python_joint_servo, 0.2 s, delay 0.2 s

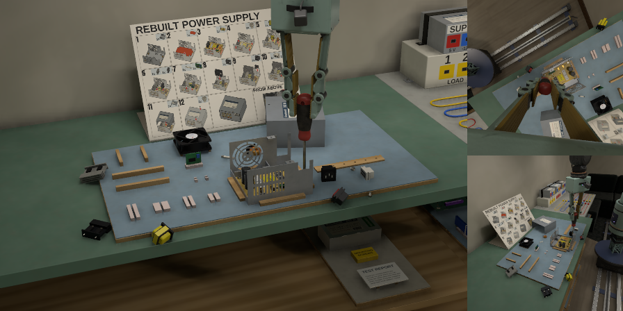R joints -38 39 82 2 60 -81, 712 538 216, -2 2 -100, 89 46 -1, 30. Torso joints 67. Base. Camera -223 1558 816, 67 -59 -46, -67 -74 -3
arm.servo_j([-0.659, 0.676, 1.426, 0.027, 1.043, -1.407])
arm.gripper.move(0.030)
torso.move(0.067)
base.move(0.000, 0.000, 0.000)

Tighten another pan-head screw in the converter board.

arm.servo_j([-0.661, 0.680, 1.420, 0.021, 1.054, -2.007])
arm.gripper.move(0.021)
